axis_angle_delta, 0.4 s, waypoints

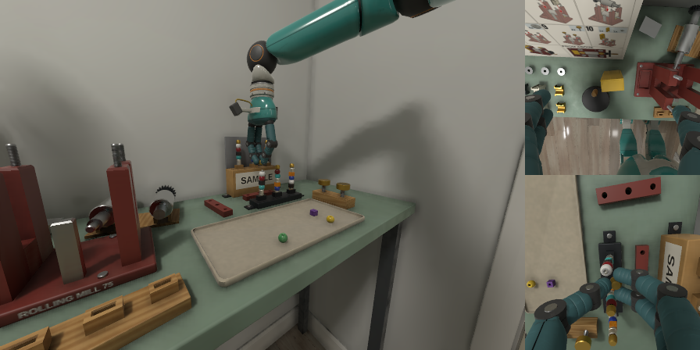R 548 -308 905, 0 0 -100, 100 2 0, 1, tips 0 -9 145, 12 9 146, -12 9 146. L 509 225 1079, 0 0 -100, 0 -100 0, 126, tips 0 75 145, 12 -74 147, -12 -74 147. Base. Head -34 10. Camera 170 -52 946, 81 -55 -18, -56 -83 0

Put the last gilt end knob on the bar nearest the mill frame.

right position: -1.2 0.5 -1.0; rotation: -0.43 -0.85 -0.32 0.1; gripper: 0.0; thumb: 0.0 0.8 -0.3; index: 0.0 -0.6 -0.2; middle: 0.0 -0.7 -0.2
left position: 0.0 0.0 0.0
